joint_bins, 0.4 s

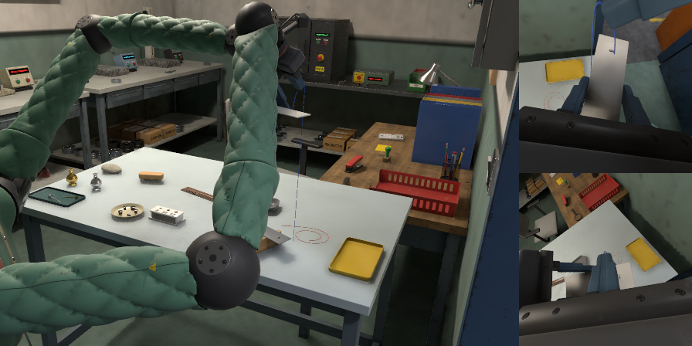R joints 99 14 -50 87 -110 89 38, 823 124 499, 58 51 -64, 56 -81 -14, 0. L joints -26 140 44 99 -31 48 -23, 783 166 429, 39 -57 -72, -83 -56 0, 49. Torso joints 497. Camera 552 -936 676, 16 92 -35, 99 -16 3

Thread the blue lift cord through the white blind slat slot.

128 128 128 128 128 128 128 0 128 128 128 128 128 128 128 107 128
